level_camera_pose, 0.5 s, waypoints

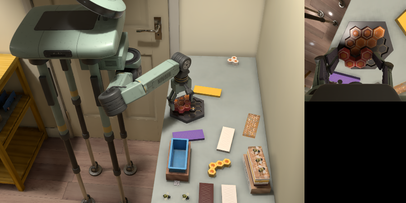R 70 1180 1263, 0 100 -1, 91 0 42, 93. Base. Camera 1242, -4 68 73, 100 6 0
R518795566500600499591500542093 B500500500

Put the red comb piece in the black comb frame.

R517797566500600499591500542088
